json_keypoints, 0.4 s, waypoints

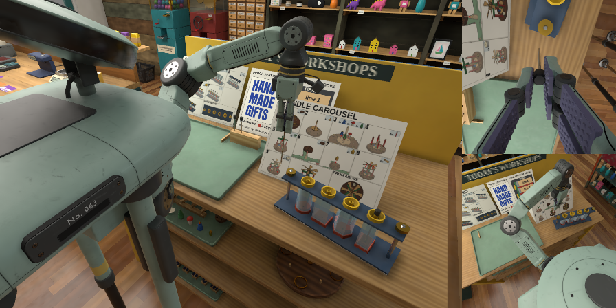R 559 -244 282, 0 1 -100, -100 -5 0, 11. Base. Camera -120 -442 652, 72 40 -56, 48 -88 -2
{"arm": {"points": [558.8, -245.2, 402.4, 574.1, -243.4, 282.4, 543.2, -244.8, 282.4]}, "base": [0.0, 0.0, 0.000]}

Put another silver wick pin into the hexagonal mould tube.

{"arm": {"points": [509.6, -402.5, 398.4, 519.9, -401.5, 278.4, 499.9, -402.8, 278.3]}, "base": [-0.1, 0.0, 0.000]}
